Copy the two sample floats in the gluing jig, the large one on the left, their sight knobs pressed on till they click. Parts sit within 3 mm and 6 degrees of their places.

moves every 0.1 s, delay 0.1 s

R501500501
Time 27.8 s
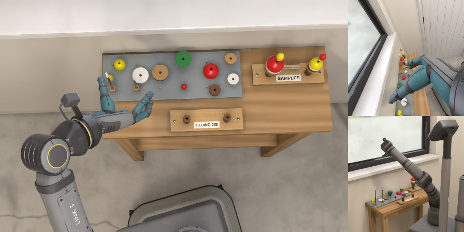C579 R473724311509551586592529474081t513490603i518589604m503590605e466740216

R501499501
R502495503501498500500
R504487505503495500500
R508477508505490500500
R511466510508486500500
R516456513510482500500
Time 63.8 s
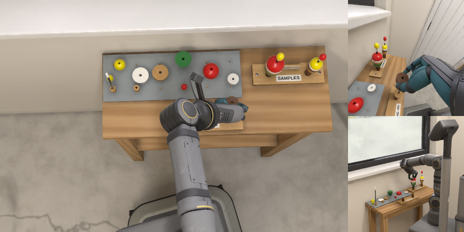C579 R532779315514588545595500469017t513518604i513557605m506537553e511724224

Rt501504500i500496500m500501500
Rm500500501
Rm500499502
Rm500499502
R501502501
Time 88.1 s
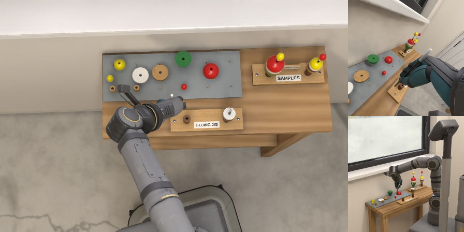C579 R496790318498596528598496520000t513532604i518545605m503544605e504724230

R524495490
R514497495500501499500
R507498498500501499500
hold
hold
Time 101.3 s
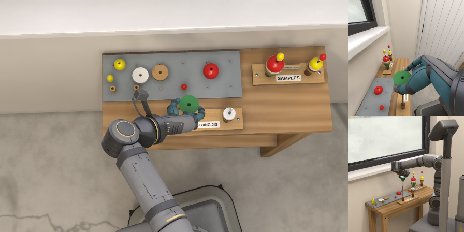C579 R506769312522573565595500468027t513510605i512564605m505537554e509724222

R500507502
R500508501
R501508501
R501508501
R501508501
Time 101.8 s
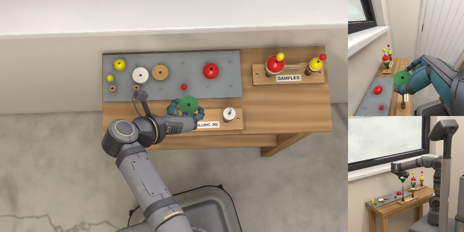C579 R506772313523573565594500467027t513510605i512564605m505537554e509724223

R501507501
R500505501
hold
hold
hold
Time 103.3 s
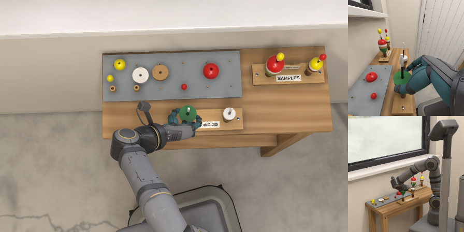C579 R505800313523572565594499467027t513510605i512564605m505537554e502725233

R500513500t500502500i500498500
Rt500499500i500501500
Rt500498500i500501500
Rt500498500i500502500
Rt500497500i500502500
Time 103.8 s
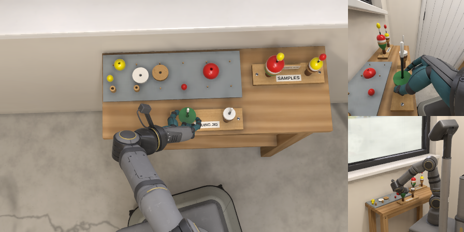C579 R505805312523573565594500467030t513509605i512565605m505537554e500725236

Rt500495500i500507500m500500501
Rt500495500i500509500m500500504
Rm500500505
Rm500500505
Rm500500504
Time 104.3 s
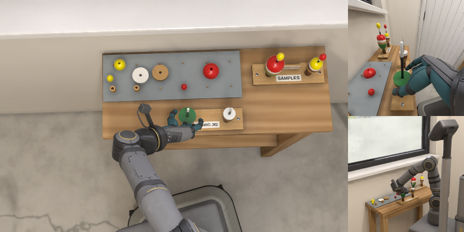C579 R505805312523573565594500467039t512504605i512574605m505537558e500725236

Rm500500503
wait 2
R497489493500503500500
R491478486500506500500
R480472485500509500500
R471476492500511500500
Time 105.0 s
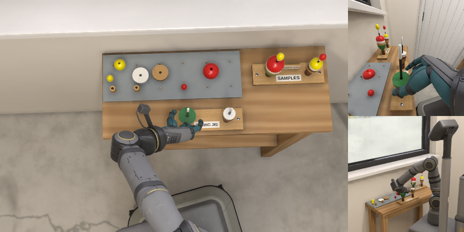C579 R505803311524572564594500465041t513503605i512575605m505537562e501725234

R462487507499513500500
R459497521499513500500
R461509536499513500500
R467518547500512500500
R475527556500511500500
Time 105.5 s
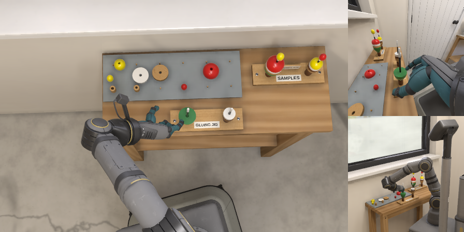C579 R491797313535573559587500450041t513503605i512575605m505537562e493728242

R483533561501510501500
R491536561501508501500
R497535557501506501500
R500530547501504500500
R502523536
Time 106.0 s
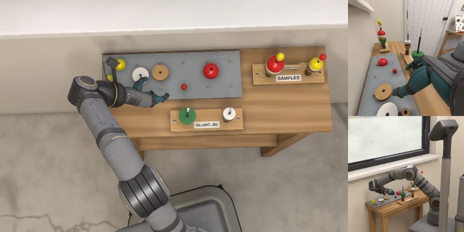C579 R484809335542573553579500438041t513503605i512575605m505537562e481746264

R503514522501501500500
R503507512
hold
hold
hold
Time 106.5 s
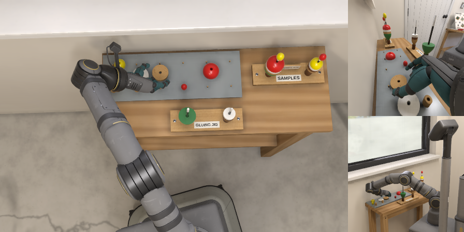C579 R485815344544573553577500436041t513503605i512575605m505537562e479756271

hold
R502505502
R503509503
R505513505
R505513505
R505511505
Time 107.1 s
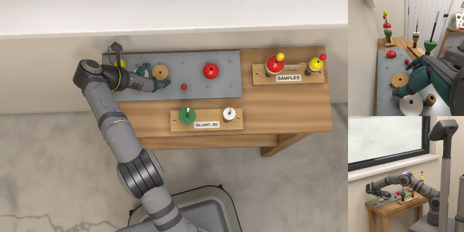C579 R485818345544573553577500436041t513503605i512575605m505537562e479757272

R503508504
R502504502
R501502501
hold
Rt500502500i500497500
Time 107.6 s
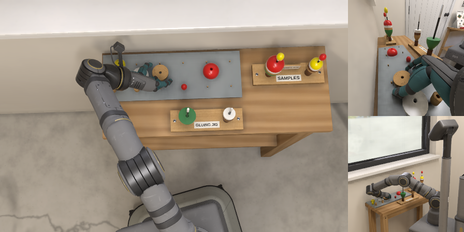C579 R486821347544573553577500436040t513503605i512574605m505537562e479759273

Rt500504500i500495500
hold
Rt500504500i500495500
Rt500503500i500495500
Rt499503500i500495500
Rt500503500i500495500
Rt500504500i500495500
Rt500504500i500495500
Rt500499500i500498500
Rt500503500i501496500
Rt500508499i501492499m500500498
Rt500512499i501489498m500500497
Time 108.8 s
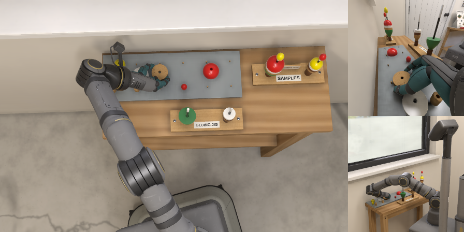C579 R486821347544573553577500436029t513509605i513564606m505537562e479759274

hold
Rt500513499i501488498m500500497
Ri501489498m500500497
hold
Rt500509499i501492499m500500497
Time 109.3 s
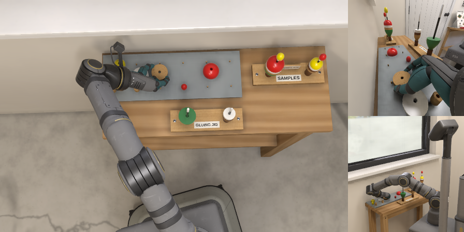C579 R486821347544573553577500436027t513510605i513563605m505537557e479759274

R501500500499500500500t500506499i500495499
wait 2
Rt500507500m500500501
R501493500500498500500t500509499i501492499m500501500
R501481500500495500500t500510499i501491499m500501499e501485490
R504466494500491501500t500511499i501490499e505468480
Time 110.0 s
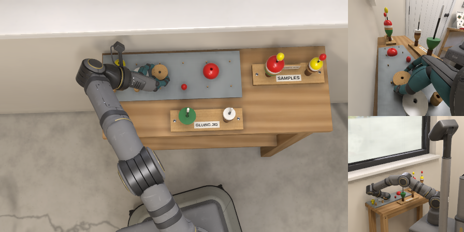C579 R486820347544573553577500437028t513510604i512564605m505537555e479759274

R507454483500489501500t500512499i501489498m500500498
R511446473500487500500t500510499
R514441466500487500500t500507500i501493499
R517439463500487500500t500508499i501492499
R520438462500488500500t500509499
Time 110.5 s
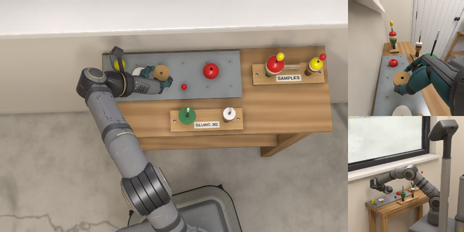C579 R489804340535573559586500449028t513510604i512563605m505538553e484742261

R523441461500489500500t501511499i501490499
R526444459500491500500t501512499i501489498
R529453457500492500500i501488498
R531463456499494500500
R529477460499495499500
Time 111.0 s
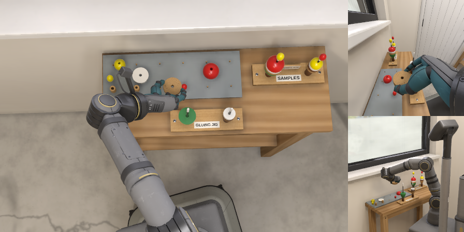C579 R497781325525573564593501462027t513510604i513563605m505537553e498726239

R524490468499497499500
R517499479
R509502489500499500500
Rt500511499i501490498
R501500499500500500500t500507499i501494499
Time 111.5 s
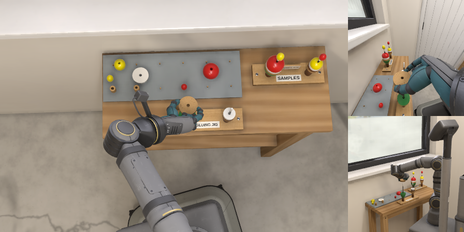C579 R506776313522573565594500467027t513510604i512563605m505537553e508724224

Rt500506500i501495500m500500501
Rm500500502
hold
R500503501m500500502
R500505501
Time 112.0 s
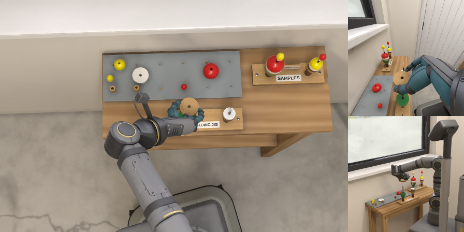C579 R506776312522573565594500467028t513510605i513564606m505537555e508724224

R500507501
R500508500
R500508500
R500509500
R500508501
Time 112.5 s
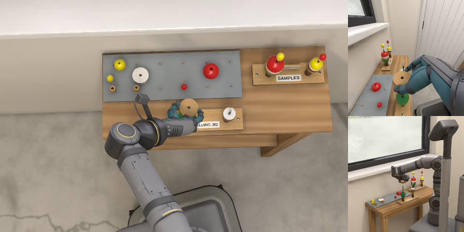C579 R506779312522573565594500467028t513510605i513564606m505537556e508724224

R500508501
hold
hold
hold
hold
R501509501
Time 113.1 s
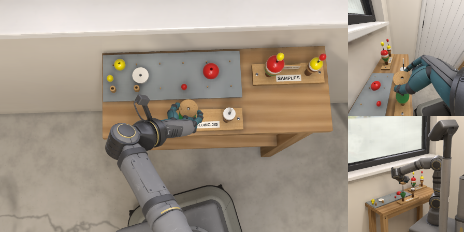C579 R505781312522573565594500467028t513510605i513564606m505537556e507724225

R500519501
R500532500
R500539500
R500543500499500500500
R500541500
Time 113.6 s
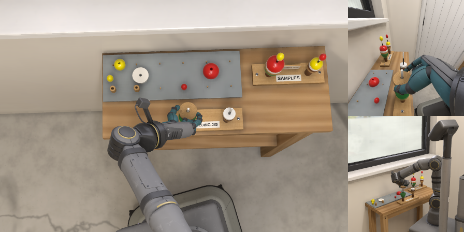C579 R505791312523573565594500467028t513510605i513564606m505537556e506724228

R500532500
R501523500t500504500i500495499
Rt500501500i500498500
R501506500t500499500i500501500
Rt500499500i500502500
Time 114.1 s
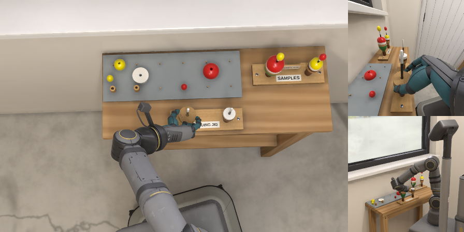C579 R505801312523573564594500467029t513509605i512564606m505537556e502725233

Rt500498500i500502500
Rt500498500i500503500
Rt500495500i500507500m500500501
Rt500493500i500509500m500499504
Rt500496500
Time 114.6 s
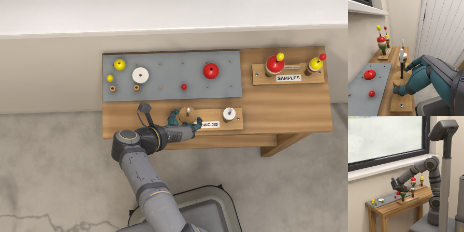C579 R505802312522573564594500467035t513506605i512570606m505537556e502725233

Rm500500504
Rm500500503
hold
Rm500500502
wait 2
R498491493500499500500
R494482485500497500500
